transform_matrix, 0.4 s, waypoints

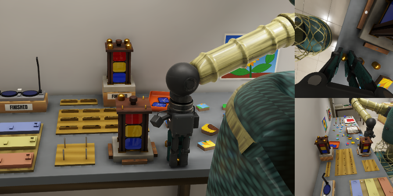R 477 111 822, -1 0 -100, 100 1 -1, 17. Base. Camera -481 383 1426, 90 -17 -40, -17 -98 3
matrix: -0.011 1.000 -0.006 0.477 1.000 0.011 -0.001 0.111 -0.001 -0.006 -1.000 0.822; gripper: 0.017
base: 0.000 0.000 0.000

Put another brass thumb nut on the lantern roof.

matrix: -0.010 1.000 -0.005 0.477 1.000 0.010 0.000 0.111 0.000 -0.005 -1.000 0.834; gripper: 0.008
